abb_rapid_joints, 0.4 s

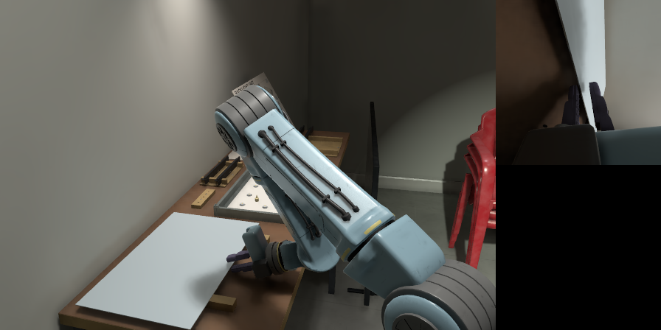R joints 30 59 -31 132 94 113 65, 442 -298 20, 93 -2 -36, 36 0 93, 16. Torso joints 529. Base. Camera 140 506 583, 29 -89 -35, -95 -30 -3
MoveAbsJ [29.6,58.6,-30.8,132.0,93.6,112.7,65.4], vmax, fine, tool0;
g_MoveTo 15.6;
Set_torso [528.8];
Set_base [0.0,0.0,0.0];

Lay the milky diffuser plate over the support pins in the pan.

MoveAbsJ [28.1,59.3,-30.9,130.5,96.0,111.5,67.5], vmax, fine, tool0;
Set_base [0.0,-0.1,0.0];
